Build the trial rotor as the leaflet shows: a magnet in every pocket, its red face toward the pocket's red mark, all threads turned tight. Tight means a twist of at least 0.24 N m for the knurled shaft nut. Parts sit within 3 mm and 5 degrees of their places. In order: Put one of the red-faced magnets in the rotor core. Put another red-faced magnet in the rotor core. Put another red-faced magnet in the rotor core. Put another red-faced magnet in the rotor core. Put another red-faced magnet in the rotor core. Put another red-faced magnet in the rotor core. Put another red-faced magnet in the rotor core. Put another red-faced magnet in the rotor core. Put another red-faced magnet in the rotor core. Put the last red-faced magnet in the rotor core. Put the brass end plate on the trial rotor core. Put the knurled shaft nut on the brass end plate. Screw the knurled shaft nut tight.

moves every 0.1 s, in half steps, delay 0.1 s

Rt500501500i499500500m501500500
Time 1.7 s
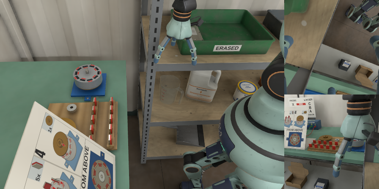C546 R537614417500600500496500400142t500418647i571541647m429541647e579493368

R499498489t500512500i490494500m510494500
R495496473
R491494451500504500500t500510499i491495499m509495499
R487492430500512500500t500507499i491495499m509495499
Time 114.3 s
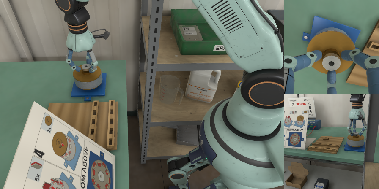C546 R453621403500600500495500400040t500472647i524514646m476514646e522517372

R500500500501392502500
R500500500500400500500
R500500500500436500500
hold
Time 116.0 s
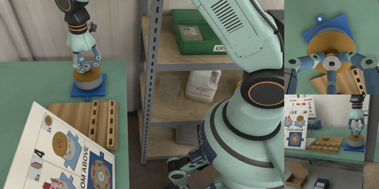C546 R453621403500600500559500419027t500478646i518510646m482510646e522517371

R500498500500610500500
R500498500500610500500
R502498499499610498500
R502498499499608498500
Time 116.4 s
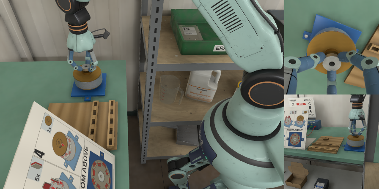C546 R453621404500600500481500402027t500479646i518510646m482511646e522517372

R499498498500610500500
R499498498502610499500i480489488m519488488
R500498500500610500500
R500498500500610500500
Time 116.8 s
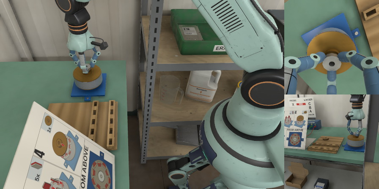C546 R453621404500600500415500448027t500478646i518510645m482511646e522517371

R500498500500608500500
R500498500500608500500i479489488m520487488
R500498500500610500500
R500498500500610500500
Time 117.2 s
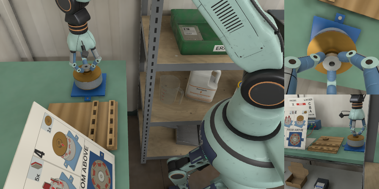C546 R453621403500600500404500527026t500479646i519510646m482510645e522517371

R500498500500608500500
R500498500500608500500
R500498500500608500500
R500498500500608500500
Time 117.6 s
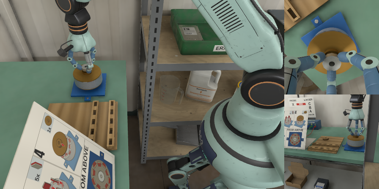C546 R453621403500600500454500589026t500478646i518510645m482510645e522517371

R500498500500608500500
R500498500500610500500
R500498500499610498500
R500498500499610498500
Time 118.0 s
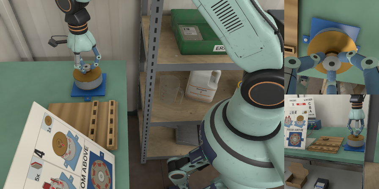C546 R453621403500600500533500594026t500479646i518511646m482510645e522517371

R500498500502610499500
R500498500502610499500
R500498500500610500500
R501498502500608500500
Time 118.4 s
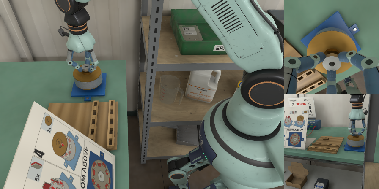C546 R453621403500600500592500539026t500479646i518511645m482510645e522517372

R502498499500602500500
R502498499500564500500
R502498499500524500500
hold
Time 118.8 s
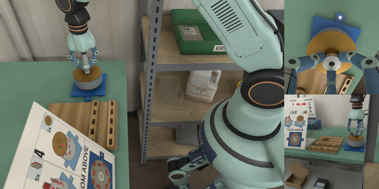C546 R453621403500600500598500481027t500478646i518511645m482510645e522517372

hold
Rt500514494i484491492m516491492
Rt500505499i494497498m506497498
Rt500499500i501500500m499500500
R500498500t500497500i503502500m497501500
Rt500496499i503502499m497502499
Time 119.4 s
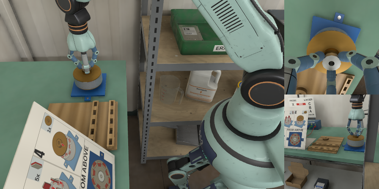C546 R453621403500600500598500481030t500476647i520511646m480510646e522517372

Ri502502500
Rt500498500i502501500m498502500
Ri502501501m498502501
R500500500500492500500t500499500m498502501
R500500500500454500500t500499500i502501501
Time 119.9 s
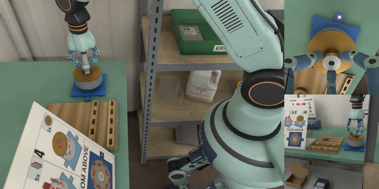C546 R453621403500600500598500481037t500473646i523513646m477513646e522517372

R500500500500414500500
R500500500500394500500
R500500500500390500500
R500500500500390500500m499500500
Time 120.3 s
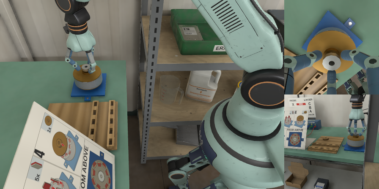C546 R453621403500600500594500534040t500472646i524514647m476514646e522517372

R500500500500392500500
R500500500498392501500
R500500500498392501500
R501500502500390500500
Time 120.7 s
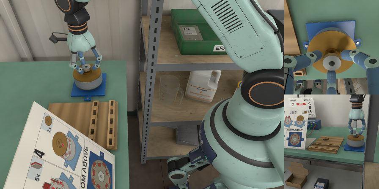C546 R453621403500600500539500592040t500472646i524514647m475514646e522517371

R500500500500390500500
R500500500500392500500
R500500500498392501500
R500500500498390501500
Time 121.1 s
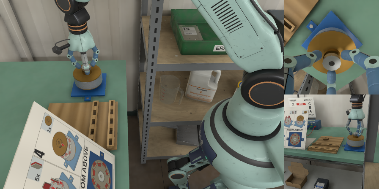C546 R453621403500600500459500591040t500472646i524514647m475514646e522517371

R500500500500390500500
R500500500500390500500
R500500500500392500500
R500500500500392500500
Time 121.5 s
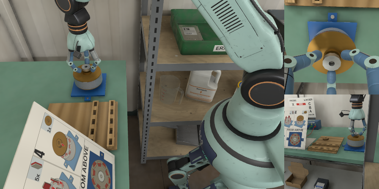C546 R453621403500600500405500532040t500472646i524514647m475514646e522517371

R500500500498392501500
R500500500498390501500
R500500500500392500500
R500500500500390500500
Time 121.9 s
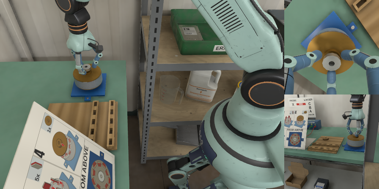C546 R453621403500600500412500452040t500472646i524514647m475514646e522517372

R500500500500390500500
R500500500501390502500
R500500500501392502500
R500500500500392500500
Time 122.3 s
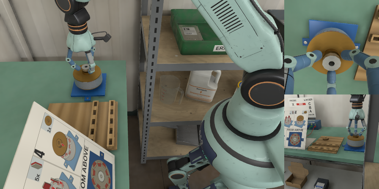C546 R453621403500600500476500403040t500472646i524514647m475514646e522517371

R500500500500390500500
R500500500500390500500
R500500500500398500500
R500500500500436500500
